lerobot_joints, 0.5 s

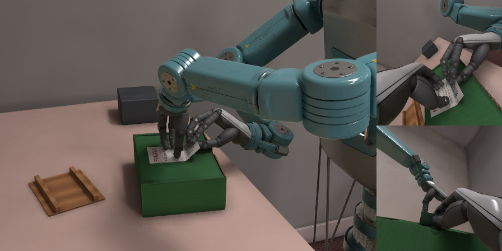R joints 58 26 -109 108 114 97 -48, 484 -43 98, 90 34 -28, 38 -31 87, 0, tips 15 41 124, 20 51 125, 4 55 124. L joints 89 15 -87 75 98 -55 -31, 531 -44 91, 0 0 -100, -8 100 0, 28, tips 15 -25 124, 21 -68 125, 4 -68 125. Torso joints 258. Base. Camera 733 835 525, -24 -89 -39, -97 26 0
{"right_j1.pos": 58.3, "right_j2.pos": 26.3, "right_j3.pos": -108.9, "right_j4.pos": 108.3, "right_j5.pos": 113.8, "right_j6.pos": 97.0, "right_j7.pos": -48.0, "right_grip.pos": 0, "right_thumb_x.pos": 14.5, "right_thumb_y.pos": 40.6, "right_thumb_z.pos": 123.8, "right_index_x.pos": 20.0, "right_index_y.pos": 51.0, "right_index_z.pos": 125.1, "right_middle_x.pos": 3.9, "right_middle_y.pos": 55.3, "right_middle_z.pos": 124.3, "left_j1.pos": 89.4, "left_j2.pos": 14.5, "left_j3.pos": -87.3, "left_j4.pos": 74.9, "left_j5.pos": 98.3, "left_j6.pos": -54.6, "left_j7.pos": -31.2, "left_grip.pos": 29, "left_thumb_x.pos": 14.8, "left_thumb_y.pos": -24.6, "left_thumb_z.pos": 124.5, "left_index_x.pos": 21.2, "left_index_y.pos": -68.1, "left_index_z.pos": 125.0, "left_middle_x.pos": 3.9, "left_middle_y.pos": -67.7, "left_middle_z.pos": 125.1, "t1.pos": 257.5, "forward.pos": 0.0, "left.pos": 0.0, "turn_left.pos": 0.0}

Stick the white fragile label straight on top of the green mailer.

{"right_j1.pos": 58.3, "right_j2.pos": 26.2, "right_j3.pos": -108.9, "right_j4.pos": 108.4, "right_j5.pos": 113.7, "right_j6.pos": 97.0, "right_j7.pos": -48.1, "right_grip.pos": 1, "right_thumb_x.pos": 16.2, "right_thumb_y.pos": 50.3, "right_thumb_z.pos": 120.9, "right_index_x.pos": 20.3, "right_index_y.pos": 42.9, "right_index_z.pos": 122.1, "right_middle_x.pos": 3.9, "right_middle_y.pos": 54.7, "right_middle_z.pos": 124.0, "left_j1.pos": 88.7, "left_j2.pos": 14.6, "left_j3.pos": -87.4, "left_j4.pos": 74.8, "left_j5.pos": 98.1, "left_j6.pos": -54.2, "left_j7.pos": -31.5, "left_grip.pos": 27, "left_thumb_x.pos": 15.1, "left_thumb_y.pos": -27.1, "left_thumb_z.pos": 123.6, "left_index_x.pos": 21.1, "left_index_y.pos": -68.0, "left_index_z.pos": 125.0, "left_middle_x.pos": 4.0, "left_middle_y.pos": -67.4, "left_middle_z.pos": 125.9, "t1.pos": 257.6, "forward.pos": 0.0, "left.pos": 0.0, "turn_left.pos": 0.0}
